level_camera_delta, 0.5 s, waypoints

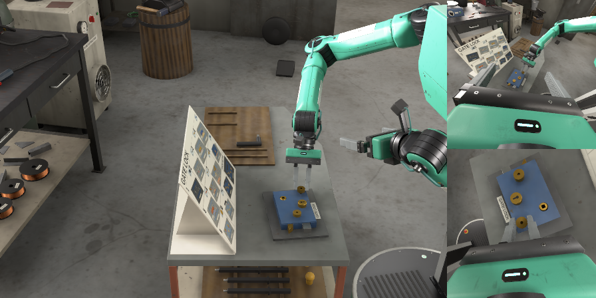R 235 1088 1402, -8 82 -57, -99 0 14, 25. L 326 703 1092, -40 37 84, 91 4 41, 110. Base. Camera 1152, -1 56 83, 100 1 0

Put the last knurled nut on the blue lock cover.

R500503500500500500489 L499500500 B500500500
